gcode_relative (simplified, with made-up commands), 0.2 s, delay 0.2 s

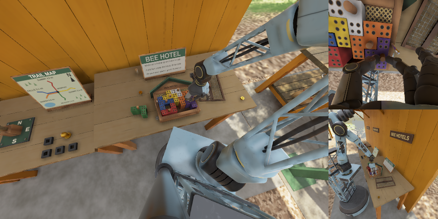R 421 164 110, 4 -3 -100, 61 -79 4, 12, tips 0 -20 175, 30 94 175, 0 15 176, -30 95 177. Base. Camera -4 224 759, 39 14 -91, 34 -94 0

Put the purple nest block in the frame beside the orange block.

G91 G1 X0.3 Y-0.7 Z11.0 A0.0 B0.0 C0.0 S19.5
M100 (thumb) 0.0 -5.2 0.9
M100 (index) 0.0 3.1 -1.7
M100 (middle) 0.0 4.8 0.5
M100 (ring) 0.0 3.7 -1.8
